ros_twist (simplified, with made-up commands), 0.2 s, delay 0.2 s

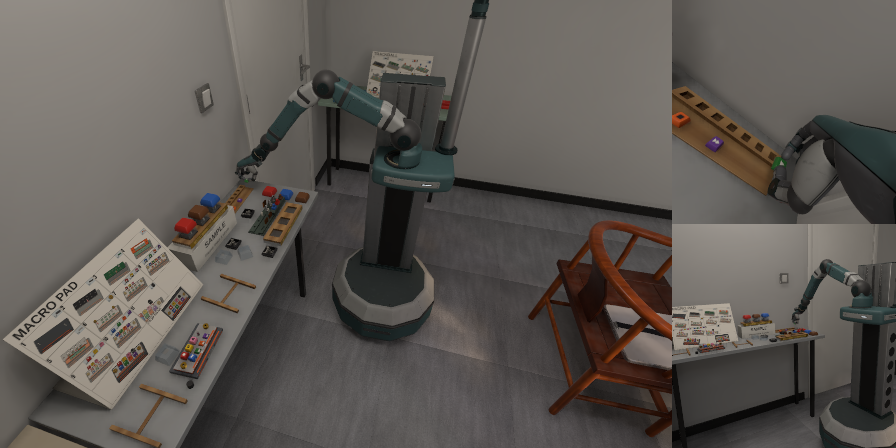R 66 -676 802, 7 -6 -100, -11 -99 5, 4, tips 18 33 107, 18 60 108, 6 44 63. Base. Camera 1279 -10 1691, -74 -15 -65, -21 98 1

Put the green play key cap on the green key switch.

twist: {linear: {x: 0.076, y: 0.142, z: 0.015}, angular: {x: 0.00, y: -0.05, z: 0.04}}
gripper: {position: 0.000}
thumb: {thumb_x: 0.000, thumb_y: 0.000, thumb_z: 0.000}
index: {index_x: 0.000, index_y: 0.000, index_z: 0.000}
middle: {middle_x: 0.000, middle_y: 0.000, middle_z: 0.000}
cmd_vel: {linear: {x: 0.000, y: 0.000}, angular: {z: 0.00}}
